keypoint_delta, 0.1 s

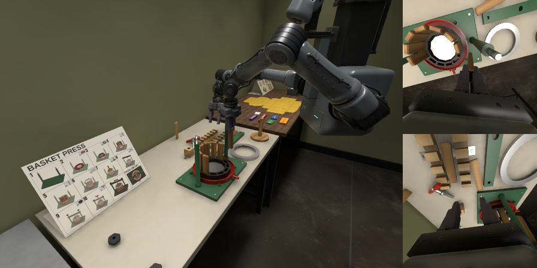R 73 488 1185, -17 94 -29, 87 1 -49, 46. L 140 423 934, 5 100 7, 85 -8 51, 11. Base. Camera 664, -1 44 90, 100 2 0

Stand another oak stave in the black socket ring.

R485499495520510535520510535 L487536488483503480500499494 B500500500
